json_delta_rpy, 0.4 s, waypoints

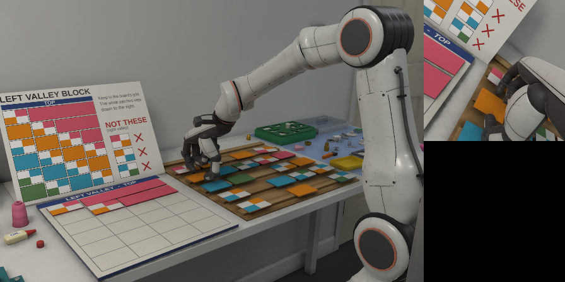R 666 -20 16, -2 -1 -100, 100 -3 -2, 30, tips 23 30 158, 23 102 159, 9 62 105, -14 57 94, -30 55 84. Base. Camera -243 666 479, 75 -60 -30, -62 -78 2

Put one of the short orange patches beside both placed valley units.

{"arm": {"position": {"x": -0.7, "y": 0.3, "z": -7.2}, "grip": 0.16, "thumb": {"thumb_x": 1.2, "thumb_y": 4.1, "thumb_z": -3.3}, "index": {"index_x": 1.6, "index_y": -8.1, "index_z": -2.2}, "middle": {"middle_x": 0.0, "middle_y": -0.1, "middle_z": -0.3}, "ring": {"ring_x": -0.1, "ring_y": 0.1, "ring_z": -0.6}, "little": {"little_x": -0.5, "little_y": 0.8, "little_z": -0.6}}, "base": {"forward": 0.0, "left": 0.1, "turn_left": 0.0}}
